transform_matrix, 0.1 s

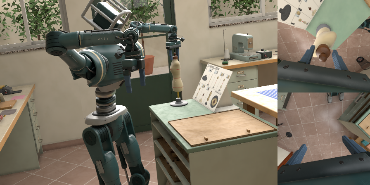R 392 -344 416, 0 0 -100, 0 100 0, 110. L 120 737 361, 0 0 -100, -42 -91 0, 54. Base. Camera 1060 -1500 714, -48 84 -24, 88 47 -11
right matrix: -1.000 0.001 0.000 0.392 0.001 1.000 0.000 -0.344 0.000 0.000 -1.000 0.416; gripper: 0.110
left matrix: 0.905 -0.425 0.003 0.120 -0.425 -0.905 0.000 0.737 0.003 -0.002 -1.000 0.361; gripper: 0.054
base: 0.000 0.000 0.000

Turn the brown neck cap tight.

right matrix: -1.000 0.000 0.000 0.392 0.000 1.000 0.000 -0.344 0.000 0.000 -1.000 0.416
left matrix: 0.973 -0.232 0.003 0.120 -0.232 -0.973 0.001 0.737 0.002 -0.002 -1.000 0.361; gripper: 0.015
